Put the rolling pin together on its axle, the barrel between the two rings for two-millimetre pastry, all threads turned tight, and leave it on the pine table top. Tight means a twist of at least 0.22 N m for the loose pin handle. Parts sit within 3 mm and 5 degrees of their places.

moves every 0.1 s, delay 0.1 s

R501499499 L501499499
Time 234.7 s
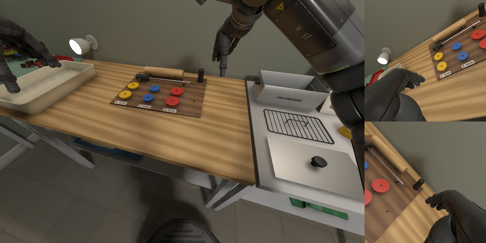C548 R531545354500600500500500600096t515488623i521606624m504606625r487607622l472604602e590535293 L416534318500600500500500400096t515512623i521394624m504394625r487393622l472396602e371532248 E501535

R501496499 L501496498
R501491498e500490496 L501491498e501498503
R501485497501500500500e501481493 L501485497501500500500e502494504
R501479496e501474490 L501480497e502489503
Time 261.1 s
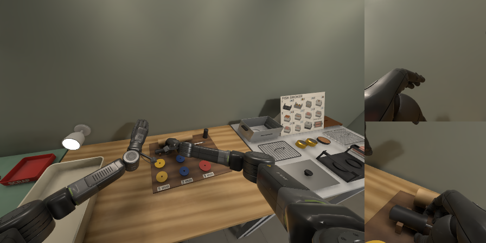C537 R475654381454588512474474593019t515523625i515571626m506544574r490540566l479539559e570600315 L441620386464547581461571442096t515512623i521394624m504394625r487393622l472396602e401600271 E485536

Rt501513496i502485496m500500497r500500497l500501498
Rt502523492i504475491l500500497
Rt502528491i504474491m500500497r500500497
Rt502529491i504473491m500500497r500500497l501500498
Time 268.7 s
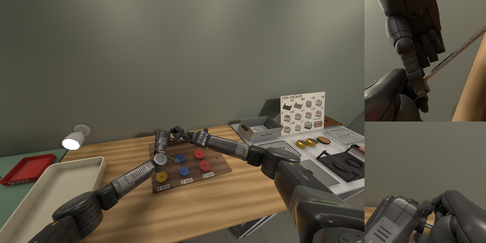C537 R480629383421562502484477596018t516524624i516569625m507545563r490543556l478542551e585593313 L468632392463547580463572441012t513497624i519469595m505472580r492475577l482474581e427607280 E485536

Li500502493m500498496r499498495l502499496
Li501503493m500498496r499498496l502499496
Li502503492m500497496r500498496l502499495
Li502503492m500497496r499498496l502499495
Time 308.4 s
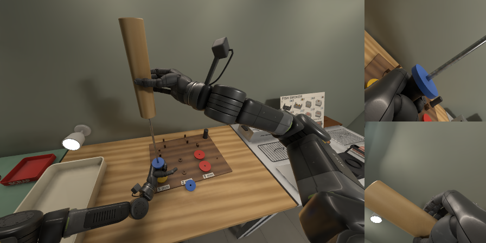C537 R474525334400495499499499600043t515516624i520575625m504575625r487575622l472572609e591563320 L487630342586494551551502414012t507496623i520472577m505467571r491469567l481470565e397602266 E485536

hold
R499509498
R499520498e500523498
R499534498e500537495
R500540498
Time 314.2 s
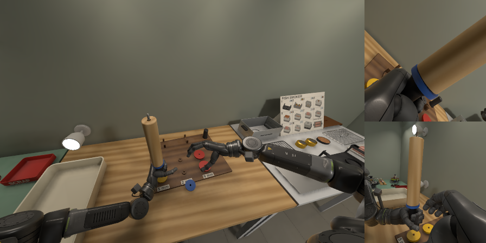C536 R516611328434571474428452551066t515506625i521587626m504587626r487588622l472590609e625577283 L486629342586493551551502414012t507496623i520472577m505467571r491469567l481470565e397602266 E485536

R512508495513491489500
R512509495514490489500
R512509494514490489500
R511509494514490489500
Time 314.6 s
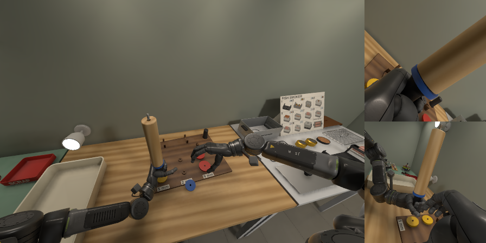C536 R522615327449584481416456532066t515506625i521587626m504587626r487588622l472590609e625574283 L486629342586493551551502414012t507496623i520472577m505467571r491469567l481470565e397602266 E485536

R511509494513491490500
R511509494513490490500
R511510494514490489500
R511510494514490489500
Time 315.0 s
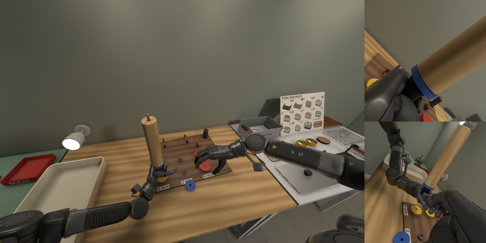C536 R527620326463593491407464513066t515506625i521587626m504587626r487588622l473590609e626572282 L486629342586493551551502414012t507496623i520472577m505467571r491469567l481470565e397602266 E485536

R507513494514491489500
R500517494514490489500
R491522494514490489500
R483526495514490489500
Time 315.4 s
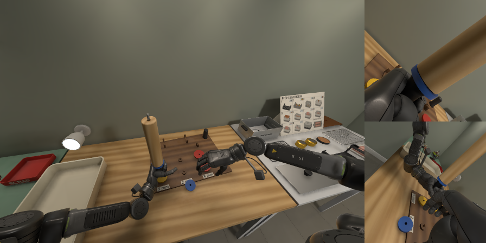C536 R530626325478597506403478494066t515506625i521587626m504587626r487588622l472590609e626571282 L486629342586493551551502414012t507496623i520472577m505467571r491469567l481470565e397602266 E485536

R479528495513491490500
R478527496512492491500
R480523497510493492500
R485517497508495494500
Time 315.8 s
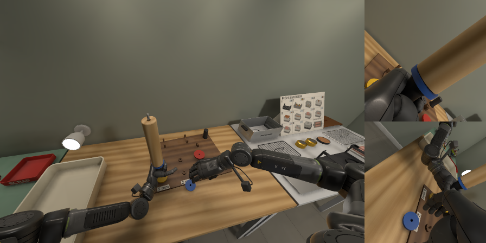C537 R522638324489597521402493480066t515506625i521587626m504587626r487588622l472590609e621580288 L486630342586493551551502414012t507496623i520472577m505467571r491469567l481470565e397602266 E485536

R490511497505497496500
R495504498503498498500
hold
hold
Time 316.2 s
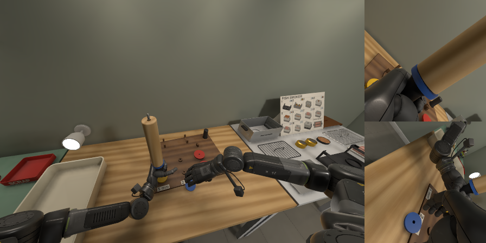C536 R519642323493596526403499476066t515506625i521587626m504587626r487588622l472590609e617586291 L486630342586493551551502414012t507496623i520472577m505467571r491469567l481470565e397602266 E485536

R500499499
Rl500499501
Rt500498500i499503500m500495498r500498500
Rt500493500i498509500m500481490r500484496l501492502
Rt500486499i496515499m501461470r501460478l504469497
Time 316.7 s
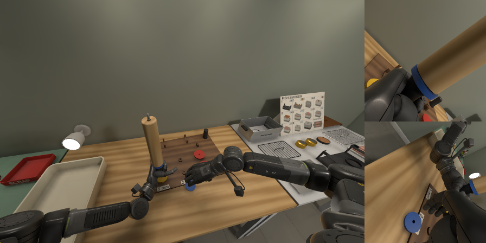C536 R519642323493596526403499476066t515506625i521587626m504586625r487588622l472590609e617585291 L486630342586493551551502414012t507496623i520472577m505467571r491469567l481470565e397602266 E485536

Rt500484499i495514499m502464456r502457459l507450475
Ri496510498m502478461r503471451l505460454
Rm501494479r502490466l502482459
Rm501499492l500500475
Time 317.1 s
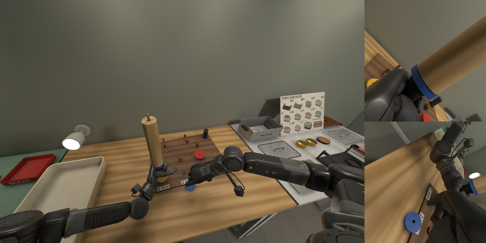C536 R519642323493596526403499476070t515489623i516604624m506545582r489541582l479539586e617585291 L486630342586493551551502414012t507496623i520472577m505467571r491469567l481470565e397602266 E485536

Rl500501493
R499500499t500507501i500497501r500500499l501501495
R495505500t500513501i500492502
R491511501t500514501i500489502
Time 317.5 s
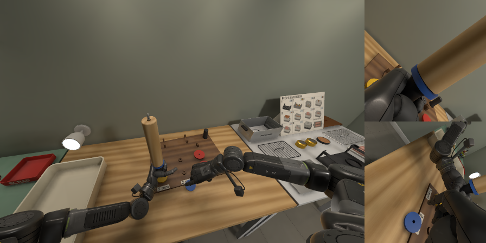C536 R519642323493596526403499476070t515489623i515605624m506544574r490540567l478539562e617585291 L486630342586493551551502414012t507496623i520472577m505467571r491469567l481470565e397602266 E485536

R487516502t500505500i500491501
R486518503t500504500
R487518503i500497500
R490515503501501500500t500502500i500499500
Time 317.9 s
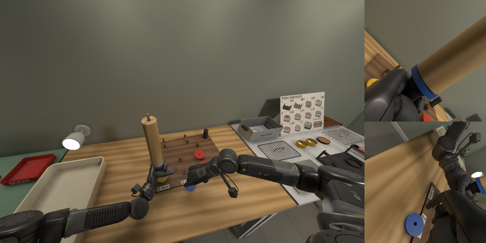C536 R515648325493596526403499476052t515501624i515594626m506544574r490540567l479539560e613591293 L486630342586493551551502414012t507496623i520472577m505467571r491469567l481470565e397602266 E485536

R493512502t500507500i500495500m500500499r500500499
R495509501t499500500i500499500m499500500
R497508501t500503500i500497500
R498508502t500497500i500500499m500500501
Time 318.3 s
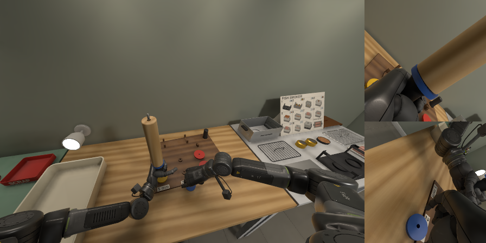C536 R512653326493596527403499477045t515506624i515590626m506544574r490540566l479539559e610595294 L486630342586493551551502414012t507496623i520472577m505467571r491469567l481470565e397602266 E485536

R499508502
R499508501i500501500
R499507501
R498505501
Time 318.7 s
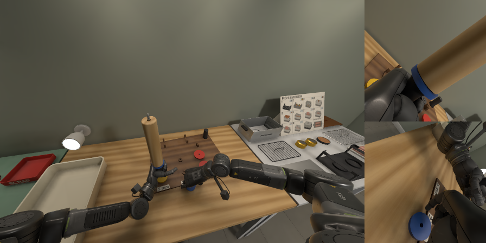C537 R512657327493596527403500477048t515504624i515590625m506544575r490540566l479539559e608596294 L486630342586493551551502414012t507496623i520472577m505467571r491469567l481470565e397602266 E485536

R499502500
hold
hold
hold
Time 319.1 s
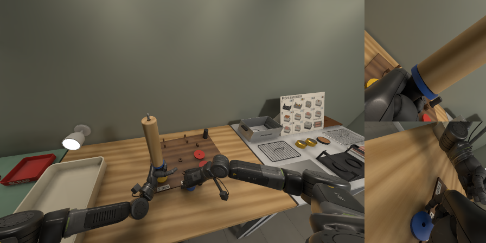C536 R512659327493596527403499477048t515504624i515590626m506544575r490540566l479539559e608597294 L486630342586493551551502414012t507496623i520472577m505467571r491469567l481470565e397602266 E485536

Rt500505500i500495500
Rt500511500i500490500
Rt500512500i500489500
Rt500511500i500489500
Rt500509500i500488500
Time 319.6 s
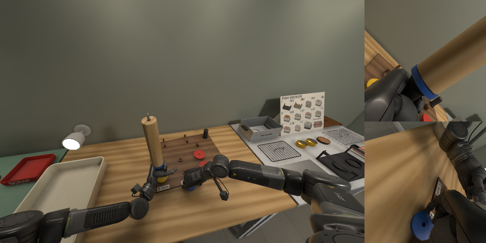C536 R512658327493596527403499477033t515514624i515580626m506544575r490540566l479539559e608597294 L486630342586493551551502414012t507496623i520472577m505467571r491469567l481470565e397602266 E485536

Rt500500499i500497500
Rt501507499i501492499m500500497r500501498l500500498
Rt501515498i502486497r500500497
Rt501517498i502485497m500500497r500500497l501500497
Rt501520497i502482497m500500497r500500497
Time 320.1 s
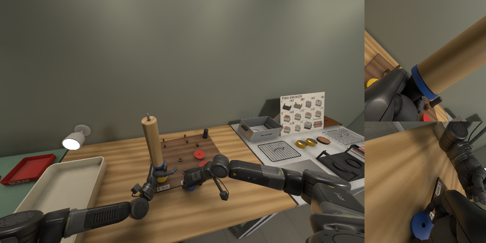C536 R512658327493596527403499477032t515514624i515577626m506544572r490540564l479539558e608597294 L486630342586493551551502414012t507496623i520472577m505467571r491469567l481470565e397602266 E485536

Rm500500497r500500497l501501498
Rm500500497r500500497l500500498
Rm500500497r500500497l500500498
hold
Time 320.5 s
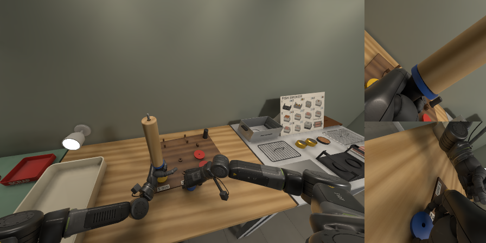C536 R512658327493596527403499477031t515515624i516577625m506544568r490540560l479540555e608597294 L486630342586493551551502414012t507496623i520472577m505467571r491469567l481470565e397602266 E485536

Rm500500497r500501497l500501498
R499499499
Rm500500497l500501498
R499499499
R499499499t502519497m500501498r499501499l500501499
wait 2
R500491498r500502499
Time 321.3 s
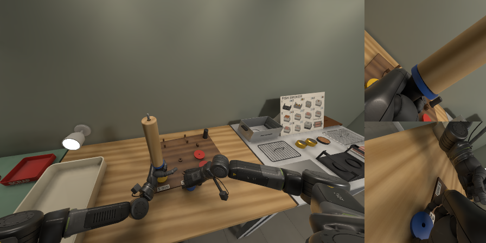C536 R511659327493596527403499477031t515515624i516577625m506545563r490542556l478541551e608597294 L486630342586493551551502414012t507496623i520472577m505467571r491469567l481470565e397602266 E485536

R501482497
R506472498
R513467501
R527469508
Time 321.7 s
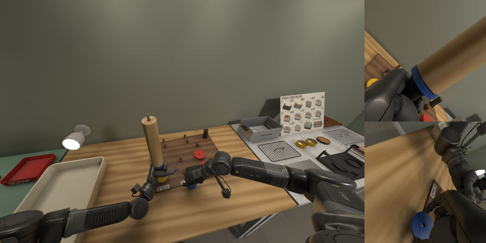C537 R513651327493596527403500477031t515515624i516577626m506545563r490543556l478542551e609595294 L486630342586493551551502414012t507496623i520472577m505467571r491469567l481470565e397602266 E485536

R538473514
R543477517
R542478518
R536482516
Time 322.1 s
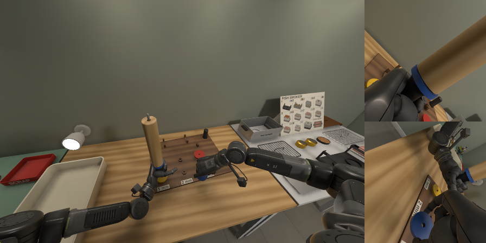C536 R527641333493596527403499477031t515515624i516577626m506545563r490543556l478542551e618584290 L486630342586493551551502414012t507496623i520472577m505467571r491469567l481470565e397602266 E485536

R528486512
R516491506
R506495502500500500500
hold
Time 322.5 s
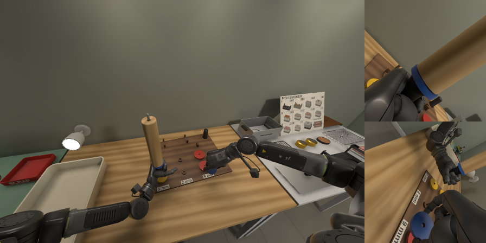C536 R537636337493596527403499476031t515515624i516577626m506545563r490543556l478542551e623577286 L486630342586493551551502414012t507496623i520472577m505467571r491469567l481470565e397602266 E485536

R499499499
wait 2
R492490501500500505500
R483480503501501510500
R475470505502501515500
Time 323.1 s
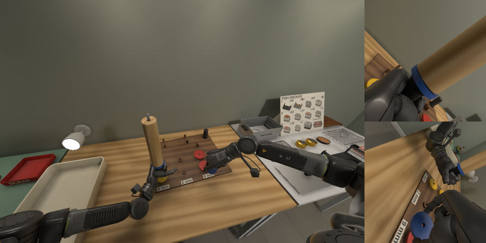C536 R536636337491596527403497477031t515515624i516577626m506545563r490543556l478542551e623577286 L486630342586493551551502414012t507496623i520472577m505467571r491469567l481470565e397602266 E485536

R470465506503502517500
R468461508503502519500
R466459509502502521500
R467457509502502521500
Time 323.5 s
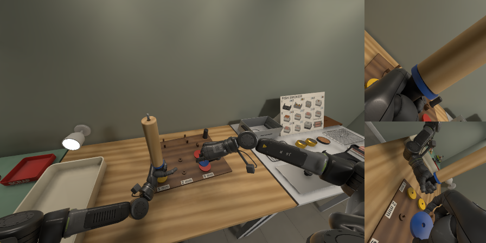C536 R525623340471591530405477478031t515515624i516577626m506545563r490543556l478542551e622578287 L486629342586493551551502414012t507496623i520472577m505467571r491469567l481470565e397602266 E485536

R469455510502504521500
R473453510502505520500
R475451511501506520500
R476449512501506520500
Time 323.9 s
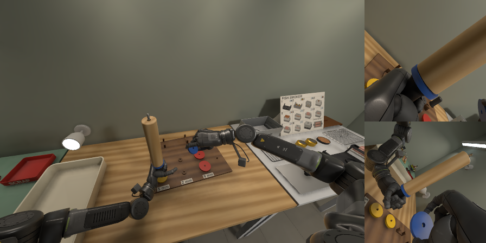C537 R512605345448579534414452482031t515515624i516577626m506545563r490543556l478542551e619582290 L486630342586493551551502414012t507496623i520472577m505467571r491469567l481470565e397602266 E485536

R477449513501506520500
R479449514500507519500
R481448515499508518500
R484447515498509517500
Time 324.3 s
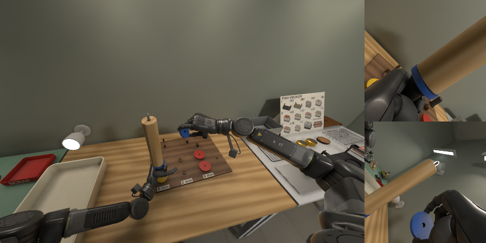C537 R503585351433563539429431488031t515515624i516577626m506545563r490543556l478542551e615585294 L486630342586493551551502414012t507496623i520472577m505467571r491469567l481470565e397602266 E485536

R486449515497510516500
R489459512497509513500
R492471509497507509500
R494479506497505506500
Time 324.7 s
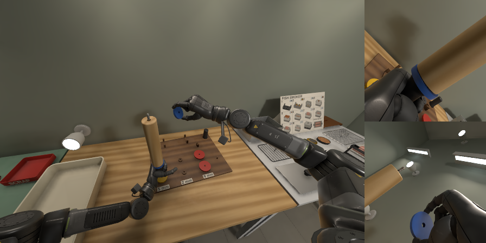C537 R497566357426549546444417499031t515515624i516577626m506545563r490543556l478542551e612579300 L486630342586493551551502414012t507496623i520472577m505467571r491469567l481470565e397602266 E485536

R494480505497504505500
R495480505497504505500
R494477508496506506500
R493473511494508506500
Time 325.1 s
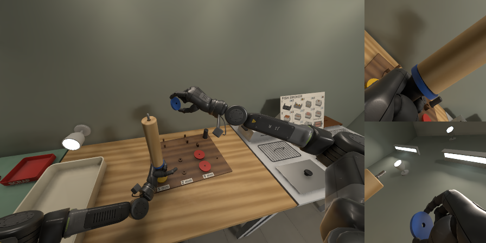C537 R495558360425546548451413506031t515515624i516577626m506545563r490543556l478542551e613565303 L486630342586493551551502414012t507496623i520472577m505467571r491469567l481470565e397602266 E485536

R491470513492510505500e489457509
R489469513490511504500t503519497i501482497e486454508
R486470512487512502500
R484475509484512498500
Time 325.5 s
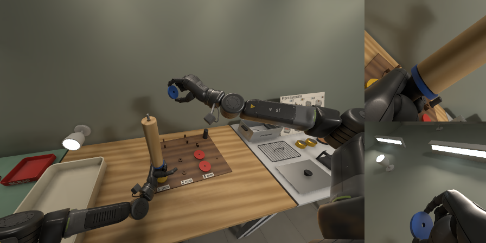C537 R492547366428545552460411521031t516515624i515577625m506545563r490543556l478542551e609548307 L486630342586493551551502414012t507496623i520472577m505467571r491469567l481470565e397602266 E485536

R483480504483511494500
R484488498483509491500
R485493493483507489500
R487497488484505487500
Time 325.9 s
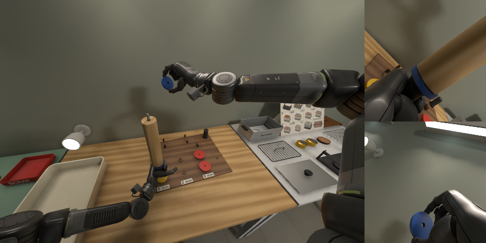C537 R486540368438561550459421545031t517515624i515577625m506545563r490543556l478542551e599522306 L487629342586493551551502414012t507496623i520472577m505467571r491469567l481470565e397602266 E485536

R488499484485503485500t500519497e462437469
R491500483488502486500e463446467
R493501483490500488500e465456468
R496502484492500489500e467463469
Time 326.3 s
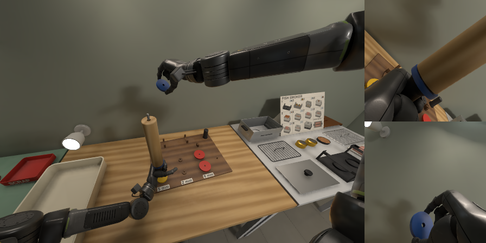C537 R482541363454579539449440561031t516515624i515577625m506545563r490543556l478542551e585499295 L487629342586493551551502414012t507496623i520472577m505467571r491469567l481470565e397602266 E485536

R497501485493500490500e472472474
R498501486494500491500e480483482
R498500487494499492500e491493492
R499501486494499492500e501502502
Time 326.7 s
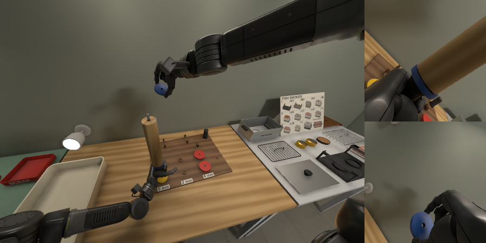C536 R482542358465588531441454566031t516515624i515577625m506545563r490543556l478542551e575488285 L487630342586493551551502414012t507496623i520472577m505467571r491469567l481470565e397602266 E485536

R499502484493498491500e509510512
R501503478492497487500e514516519
R502502473491496484500t499519497e512518521
R504501469490496483500e506514518
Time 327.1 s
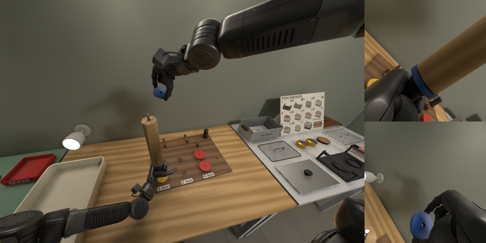C536 R482543352477595522435468569031t516515624i515577625m506545563r490543556l478542551e577490288 L487629342586493551551502414012t507496623i520472577m505467571r491469567l481470565e397602266 E485536

R504502470490496484500e500510515
R504501474492496486500e497507512
R503501479494496489500e496507511
R502500486496498493500e496504507
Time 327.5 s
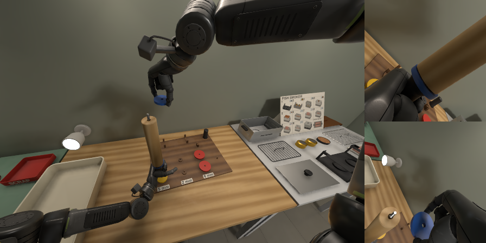C536 R484545340497600509427491567031t514515624i515577625m506545563r490543556l478542551e578495294 L487629342586493551551502414012t507496623i520472577m505467571r491469567l481470565e397602266 E485536

R501500492498499496500
R501499496
R501499497500500499500
hold
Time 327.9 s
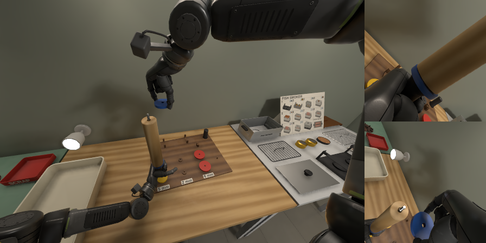C537 R485545337504600506425499566031t514515624i515578625m506545563r490543556l478542551e577496296 L487630342586493551551502414012t507496623i520472577m505467571r491469567l481470565e397602266 E485536

R500499499t502518497
hold
hold
hold
